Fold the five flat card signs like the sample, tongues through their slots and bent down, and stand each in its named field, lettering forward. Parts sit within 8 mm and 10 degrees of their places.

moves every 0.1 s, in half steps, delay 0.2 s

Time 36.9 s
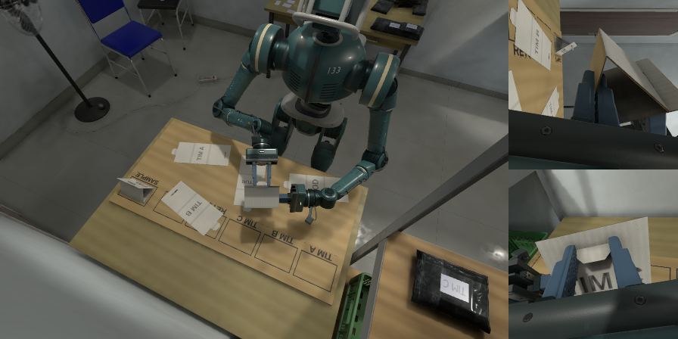C558 R503699356500527404400500501035e462716463 L508714352400500500500403524001e621723400

hold
hold
hold
hold
L508500498
L522500499
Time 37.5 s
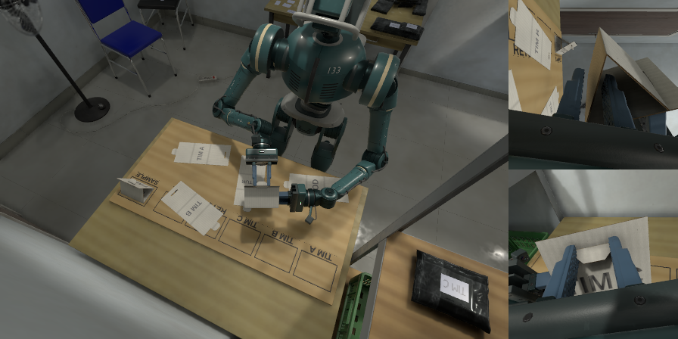C558 R503699356500527404400500501035e462716463 L508714352400500500500403524022e621723400

L547500501
R499502498 L572500500
R490514492506508499500 L593496497502502499540
R475534483514522498500 L608492495506506499540e577480513
R458558471522538494500 L616488489513510499540e578472508
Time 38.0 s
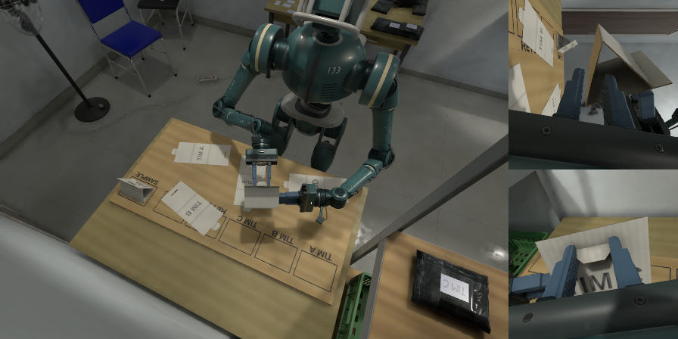C558 R503699356499528404400500501035e462716463 L520714352400500500500403524023e628723403

R442580460528550494500 L620482484517512499533e572466504
R440592451528548494500 L626478482520514500500e569462501
R449590446521534497500 L626478482520516500500e561460498
R458588442511520499500 L616480484518514501500e551462496
R467582438504508500500 L597482486515512500500
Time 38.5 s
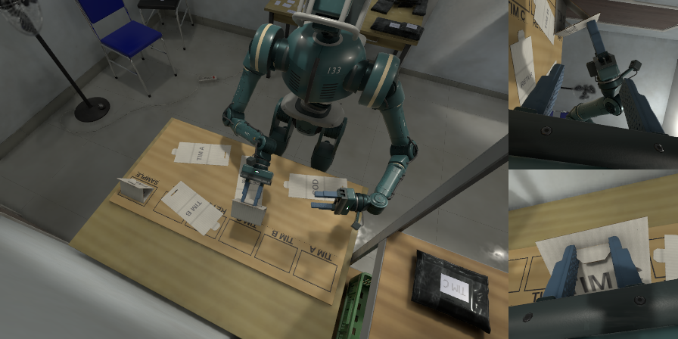C558 R490717346468547418407501536035e474719454 L552710348400501510500401511068e648715405

R475574445 L567488489513508499500
R483562457 L536494492507504501500
R488548475 L514498498503502501500
R497536488
R501526497
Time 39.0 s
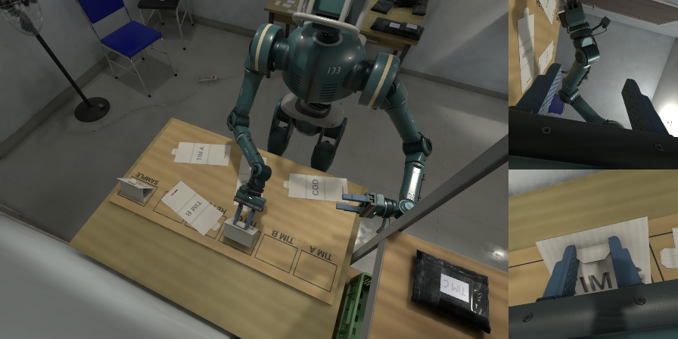C558 R482737332463550422409500543035e479718446 L571707345401500517500400500070e657708404

R500518500
hold
R500502500
hold
hold
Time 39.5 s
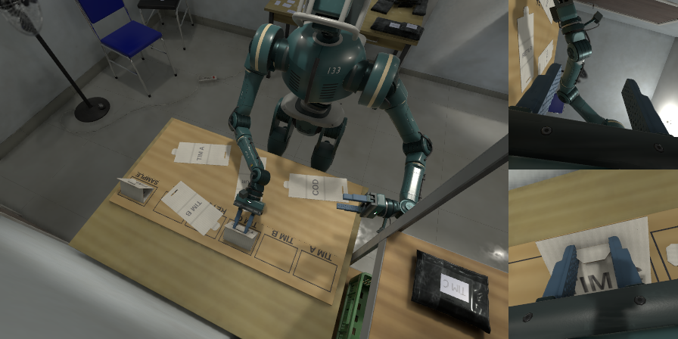C558 R482741332463550421409500542035e481718446 L571707345402500517500400500070e657708404

hold
R500502500500500500515
hold
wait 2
R501498502
R503494507
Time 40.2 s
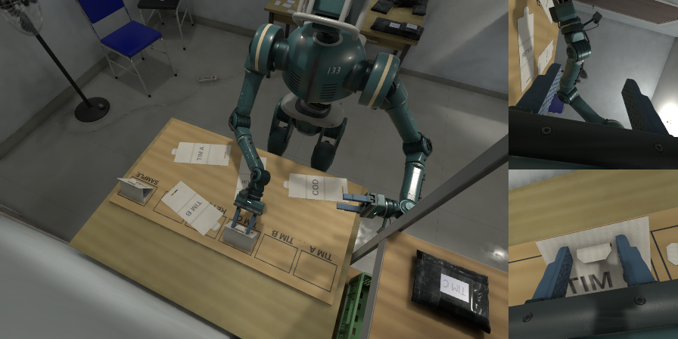C558 R482742332463550421409500542050e481719447 L571707345401500517500400500070e657708404

R507488519500500500540
R510480537502498499540e481506526
R510474555502496499540e472508539
R497474576504492498540e458508561
R483480593505488497535e441504582
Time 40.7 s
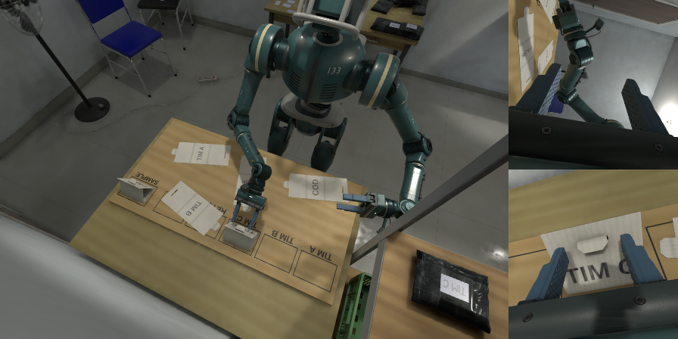C558 R484738338465550421409500541065e479720450 L571707345402500517500400500070e657708404

R470484606506482499500e424490599
R464488613508478498500e414474610
R460490615508478498500e410456616
R459490616508478498500
R460490613508478498500
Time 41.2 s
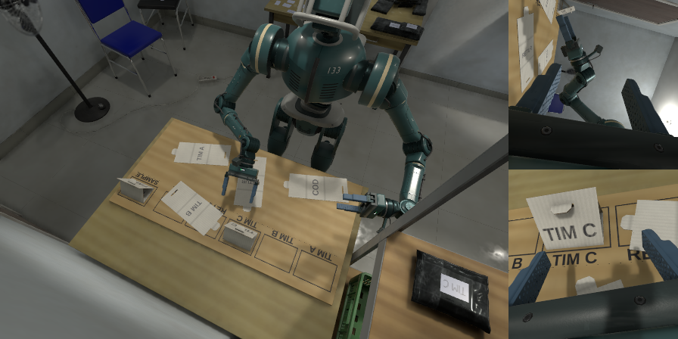C558 R478734364477555420404500527104e463718472 L571707345402500517500400500070e657708404

R465490602508480498500
R474492578505484497500
R483494550504490498500
R491498524504494498500
R497500508502498499500
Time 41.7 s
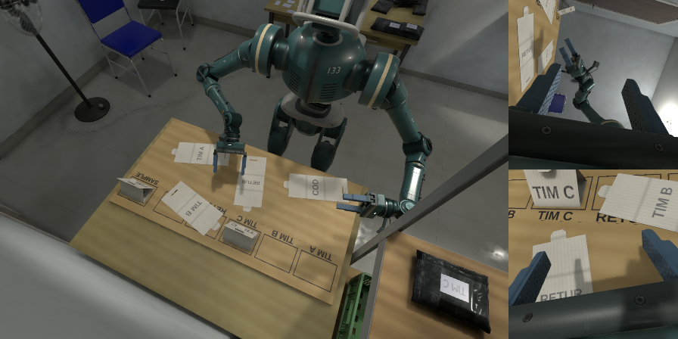C558 R470731390492561421401500510104e444698500 L571707345402500517500400500070e657708404

hold
hold
hold
B500498498
B501494495
B502488491
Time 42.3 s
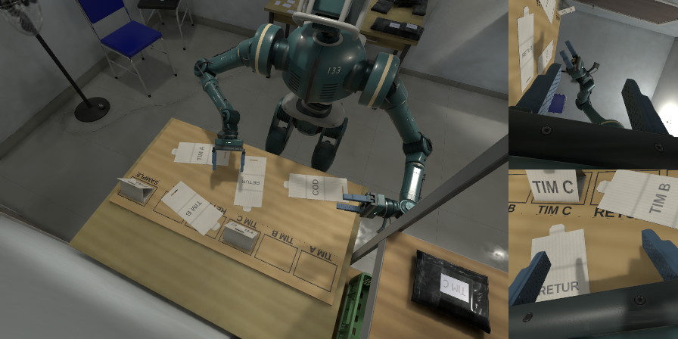C558 R469731392493562421400500509104e442693503 L571707345402500517500400500070e657708404

B503483488
B503479485
B503476481
B503472478
B504469476
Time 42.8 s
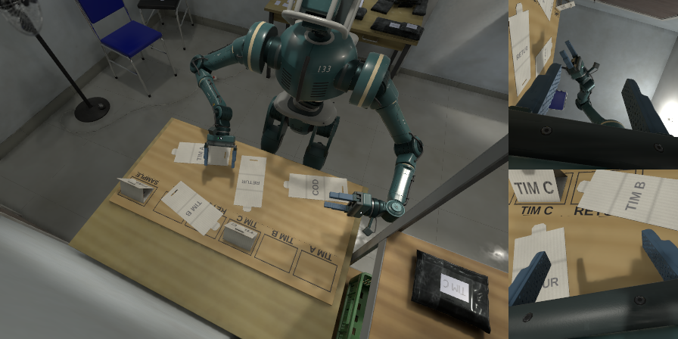C558 R458731398490562422401500513104e436693509 L558707348402500521500400500070e648708403

L498500501 B504466474
B505464472
B505462471
B505462471
B504462471
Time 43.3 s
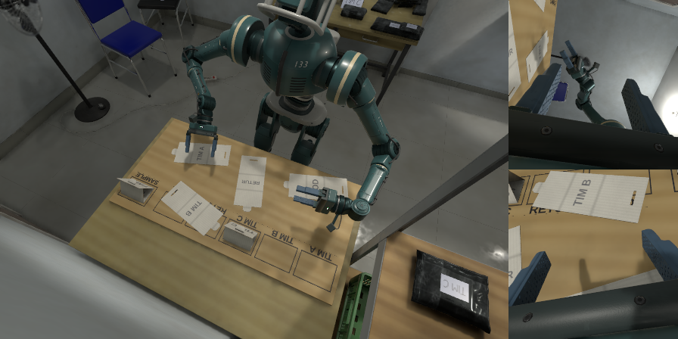C558 R435731414482561423403500523104e424693526 L529707354405500531500400500070e626708401

B504463471
B505463471
B505465472
B504467474
B504470477
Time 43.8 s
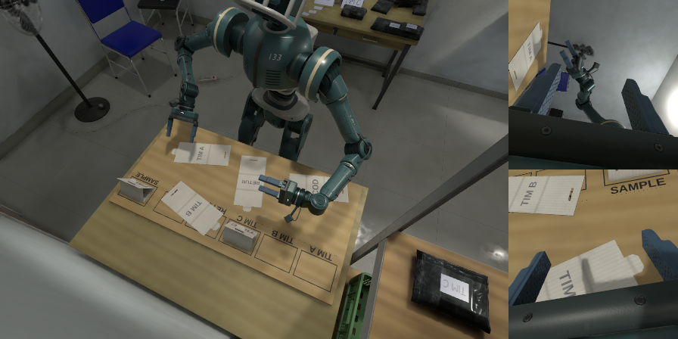C558 R411731435474561425406500533104e412693548 L498707366409500541500400500070e599708401

B504473480
B503477482
B502481485
B502485489
B502490493
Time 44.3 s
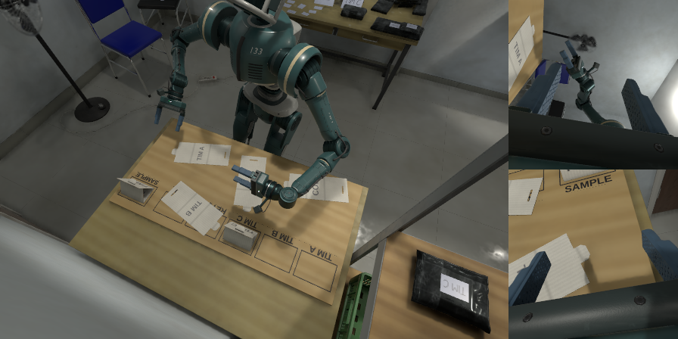C558 R394731452469562428408501540104e404693565 L476707376412500548500400500070e578708404

B501495496
hold
hold
hold
hold
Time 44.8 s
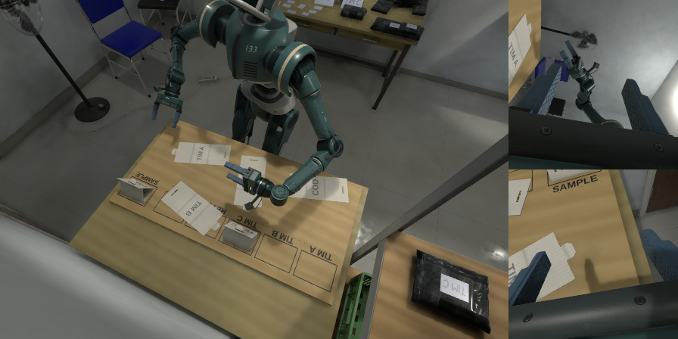C558 R391731457467562428409500542104e402693570 L471707378413500549500400500070e572708405

hold
R500496503503500489466 L496508493486502491534
R499492504505500476500 L492520486466506483500
R493488507508500459500 L486536472442510470500
R493482510511500445500 L482548459423516461500
R491474514511502439500 L481552449413526457500
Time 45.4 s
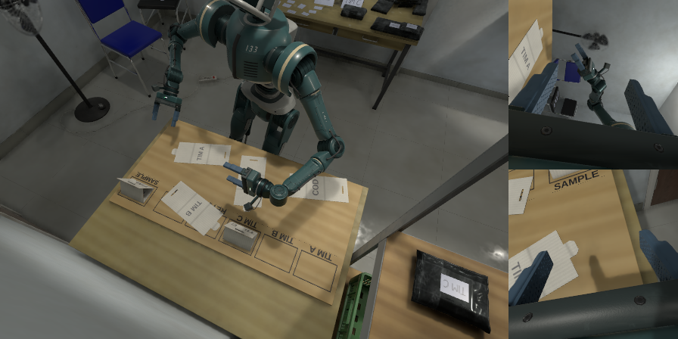C558 R391730457472565429410507542094e400691570 L470709377414511551494401512081e572705401

R493470515508504439500 L481554443413532459500
R493466513499504439500 L481552440418540465500
R493464510489504438500e501484513 L479550442430546471500
R493462510478504435500e517510520 L479546442439550475500
R491458508464504429500e525532517 L478544443445554478500
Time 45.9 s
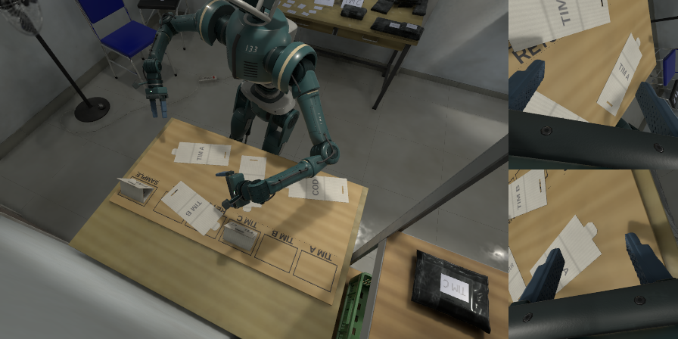C558 R389723460508574434426549546070e394679571 L465722364440572536479442579104e559694386

R493456507453500423500e534560506 L478542446452558480500
R490454507446496422500 L479542447458560480500
R493460507448494433500 L482544450462560478500
R497468506460494447500 L485548453466562474500
R500482503478496469500e526556475 L491552465471558473500
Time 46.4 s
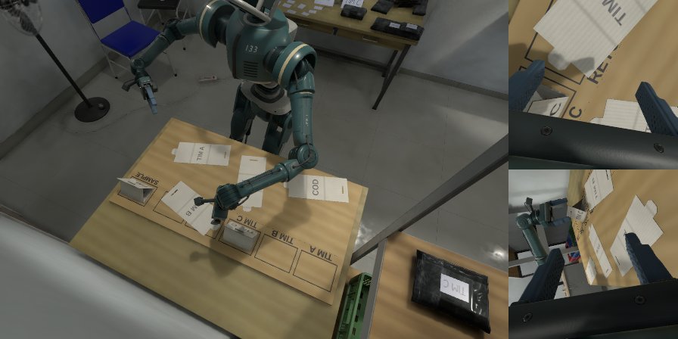C558 R386712462544530415475595520070e401689572 L459734349471594518519487597104e538690380

R500494500490498487500e517534483 L496552479475548474500
L500544492485532481500
L500530497490516490500
L500516500496506496500
hold
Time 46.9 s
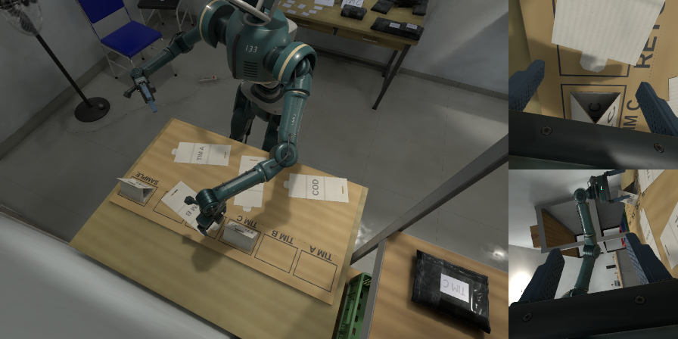C558 R385707463550500414500600500070e407701567 L457746341498600502560500580104e521687380

hold
L500510500500500500460
L501520501499500499460
L501530501497500497460
L500534500497500497460
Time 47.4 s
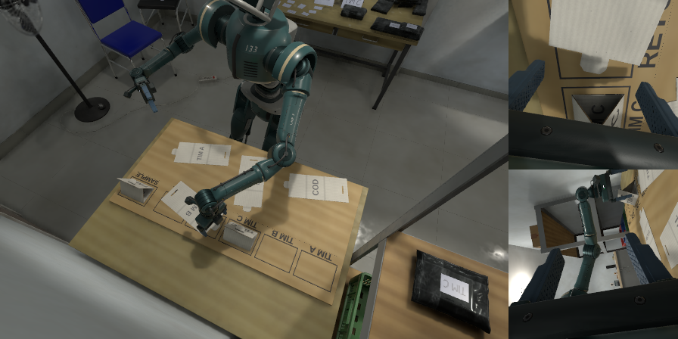C558 R385707463550500414500600500070e407701567 L457749340500600500563500578102e520688381

L501534501499500499462
L499526501
L499518501
L499514501
L497510503
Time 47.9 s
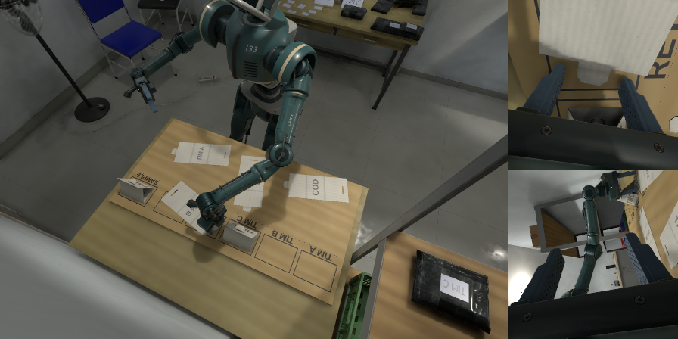C558 R385707463550500414500600500070e407701567 L458757341502600498563500578057e518690383

L493508507
L493510507
L494510506500500500487
hold
hold
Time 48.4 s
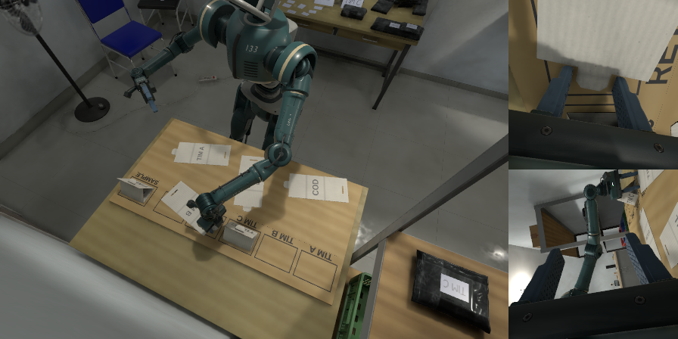C558 R386707463550500414499600500070e407701567 L457758341502600498563500578046e517691383

hold
hold
hold
L499496501
L497478503
L491446508500508500500
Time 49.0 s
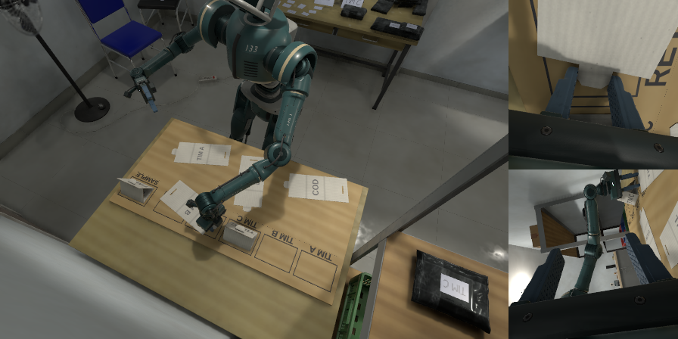C558 R386707463550500414500600500070e407701567 L457758341502600498563500578035e517691383

L484420521500518500500
L467408543500534500500
R500500500 L455410563503548500500
L443410579503560500500e479468493
R501500499 L438416586501566501500
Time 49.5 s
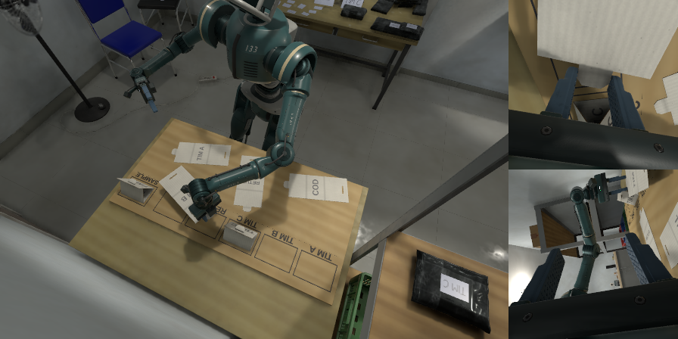C558 R385707463550500414500600500070e407701567 L451741348502600498576500565035e519687381

R511504494500498500500 L432430594501572501500
R526510486500494500500 L428448601501578499500
R553520468500488500500 L422464607500582500500
R580530453500482500500 L420476609501586501500
R600536442500478500500 L420482609501586501500
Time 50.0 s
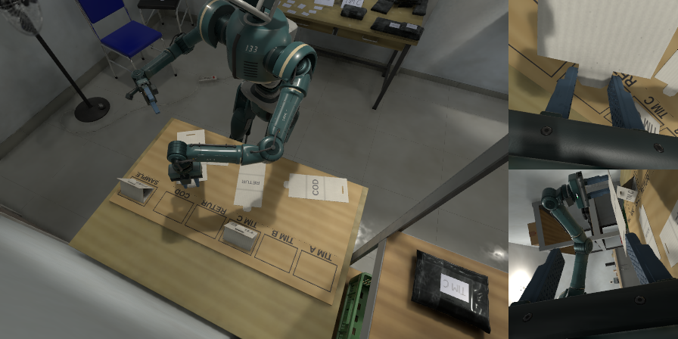C558 R389708461553500415500600500070e407702566 L434722373501600498600500505035e510680381

R607538438499476501500 L422484607500582500500
R607534435499478501500 L434486593499570501500
R603526433500482500500e509532444 L448490573500556503500
R588512433500490500500 L468494542501534501500
R573500437501496501460 L487498518500514500500
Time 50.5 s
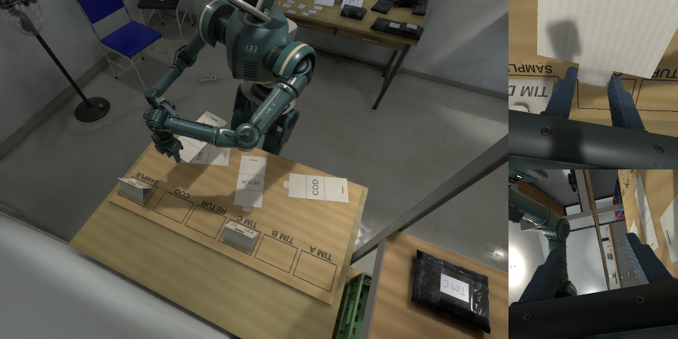C558 R416718445569499427500600499070e410712554 L415718400499600498578499438035e490676391

R551492453501500501460 L496498504500504500500
R531490469500500500463
R511496486
R503498494
R500500500
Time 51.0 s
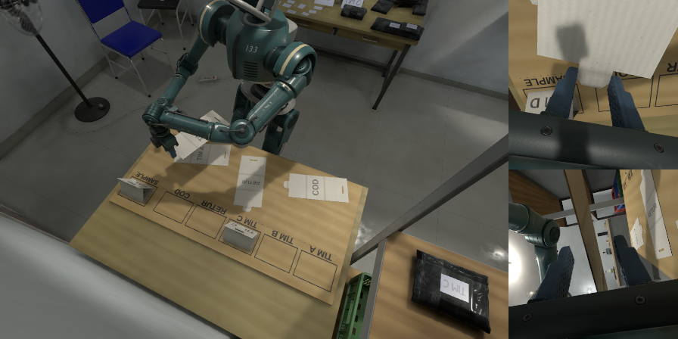C558 R431717432571500430500600499042e412717543 L412717404498600498571500429035e486675394

hold
hold
hold
B500500504
B501501517
B501501534
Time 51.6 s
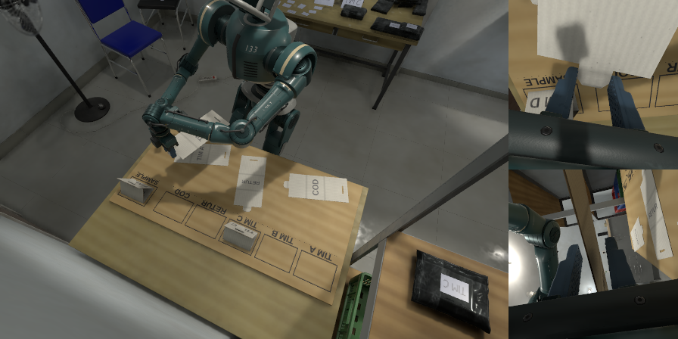C558 R431717432571500430499600499028e412717543 L412717404498600498571500430035e486675394

B502501549
B502501560
B503501566
B502501565
B502501560
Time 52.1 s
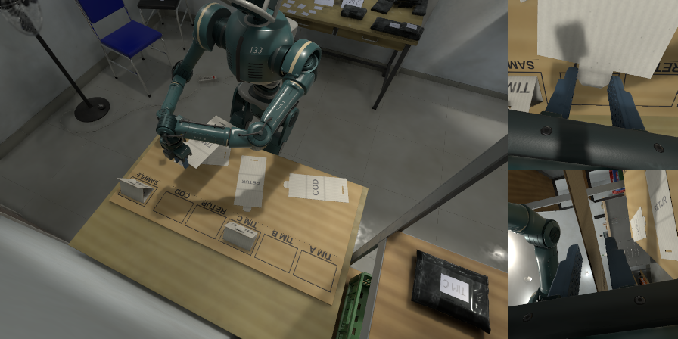C558 R442717420581500442500600499028e407717529 L428717389499600498581500442035e500675392

B502500548
B502500532
B501500514
R498500501
hold
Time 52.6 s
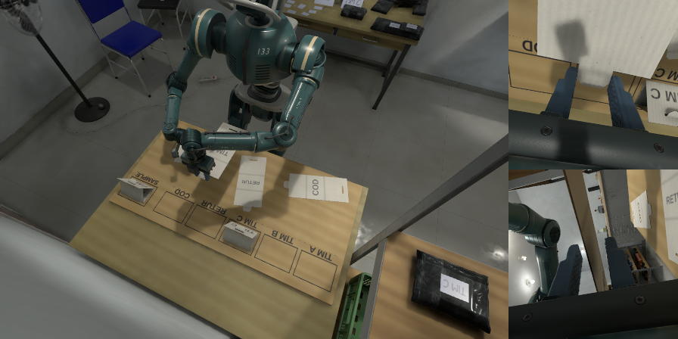C558 R456717409590500457500600499028e402717508 L448717376499600498590500457035e521675392

hold
hold
hold
R500500500500500500472
hold
hold
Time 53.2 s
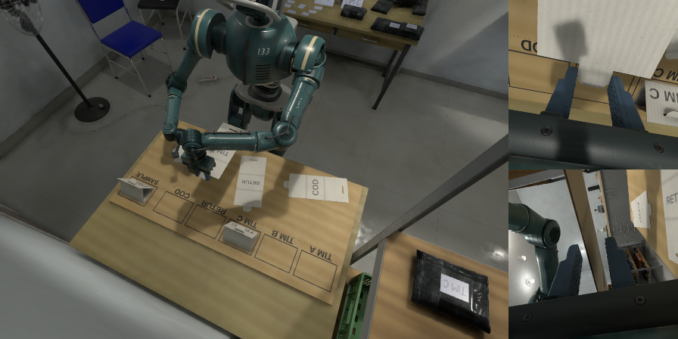C558 R456717409590500457500600499028e402717507 L448717376499600498590500457035e521675392

hold
hold
hold
hold
hold
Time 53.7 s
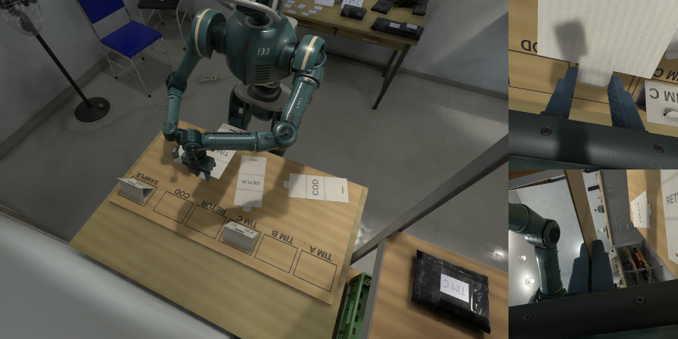C558 R456717409590500457500600499001e402717507 L448717376499600498590500457035e521675392

L500500500500500500513
hold
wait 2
L502496499503498501540
L505484496505496502540
R499498498 L518472492516490506540
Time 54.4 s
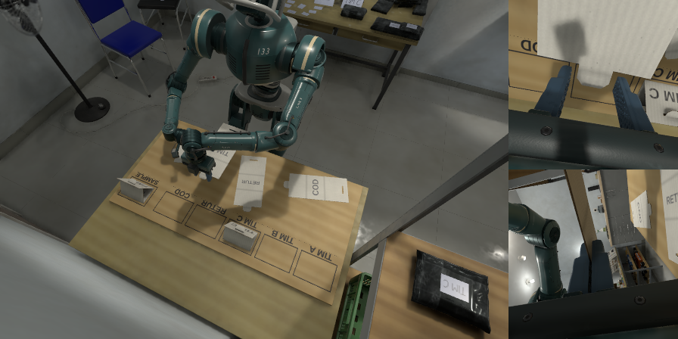C558 R456717409590500457500600499001e402717507 L448717376499600498590500457048e521675392

R497494495 L539466493532476512540
R495490489 L565470494551462518535
R495488485 L588478494569450525500
R494486483 L599490500579444527500
R494484483 L596500508582442528500
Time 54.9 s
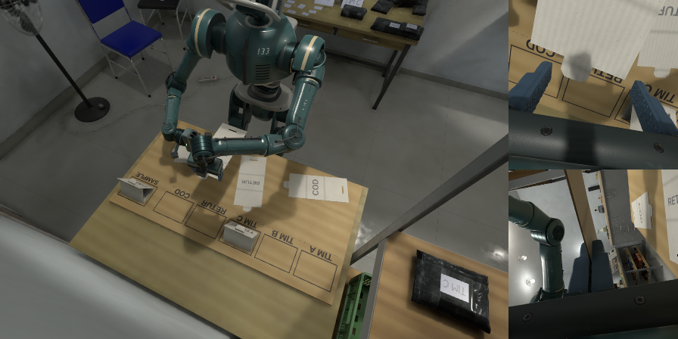C558 R455716408590500457500600499001e402717506 L455710375489598519595515475093e530677389

R492482484 L581514522582442528500
R492484482 L563530535582442528500
R492484482 L538536544582442528500
R492484482502500499500 L506528546580442529500e574586593
R492482482 L469512543576446526500e545576592
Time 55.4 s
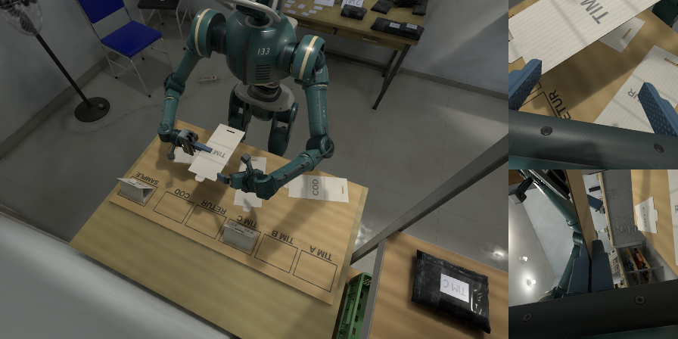C558 R453712403590500457500600499001e401716501 L478712378444556561583533545110e561698397

R492484482 L435494537566452524500
R492486484 L418482532548466517500
R492488488 L420476526528480509500
R497492493 L435470522513492505500
R498496496 L458462515
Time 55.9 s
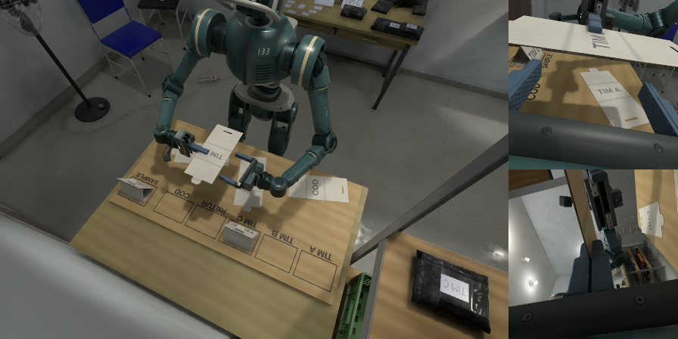C558 R451708399590500457500600500001e400714496 L469714389412504547547504588110e569717418

L481456511
L495452509
L502446514
L506446517
L508454516501500502460e519490493
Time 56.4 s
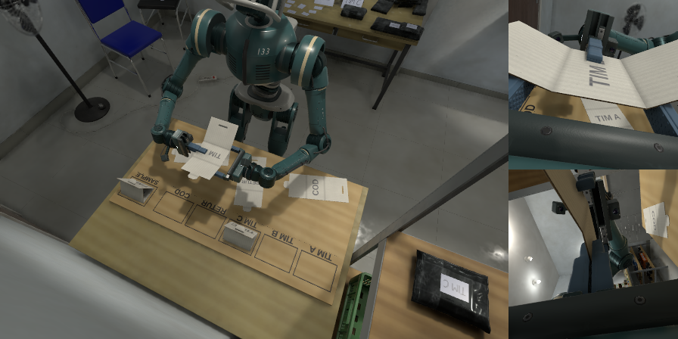C558 R450705397590498457502600499001e400714495 L459705393410501543543500590110e565718418

L508464516501500502490
L506474513500500500460
L503486507500500500490
L502492504500500500490
L501496502500500500467
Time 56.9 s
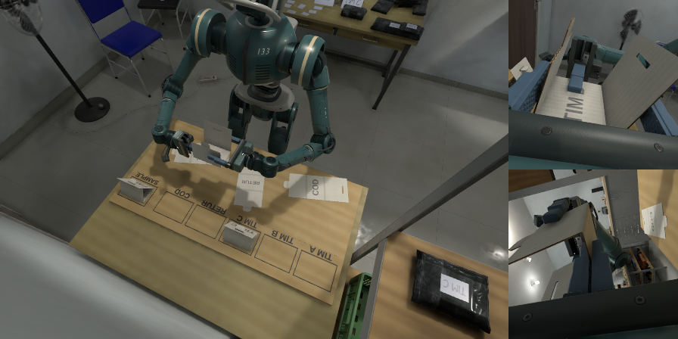C558 R451707398590499457501600500001e400714495 L461694397410500543543500590088e568716416

hold
hold
hold
hold
hold
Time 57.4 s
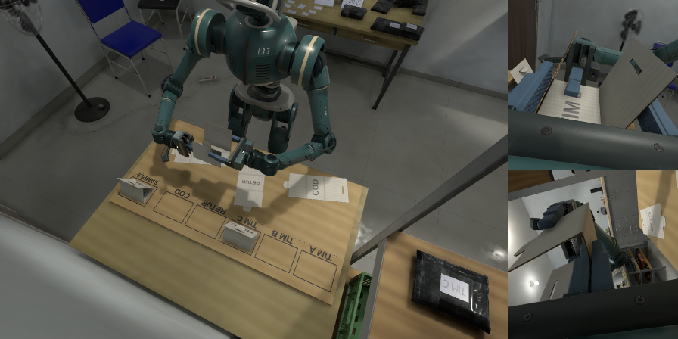C558 R451707398590500457500600500001e400714495 L461693397410500543543500590086e569716416

hold
hold
hold
hold
L501502506
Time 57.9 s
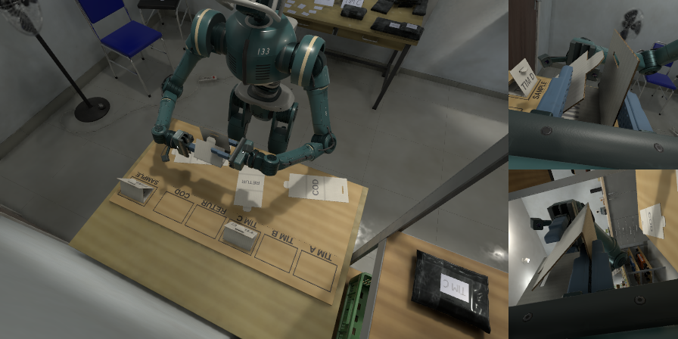C558 R451707397590500457500600500001e399714495 L461693397410500543543500590046e569716416

L501504511500500500490
hold
L499502503
L496500497
L495500494
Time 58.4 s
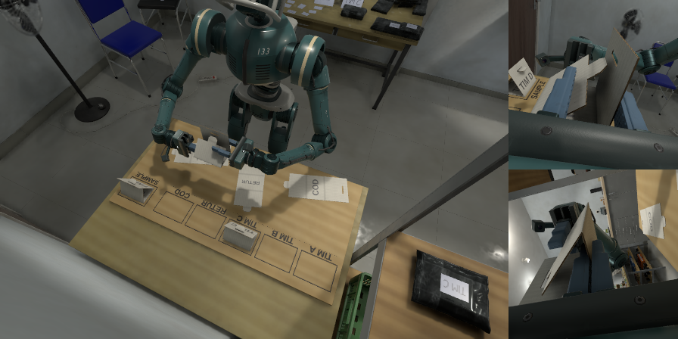C558 R451707398590500457500600500001e399714496 L461693399410500543543500590036e569716417

L495500489
L494500487
L495500489
L496500491
L497500495
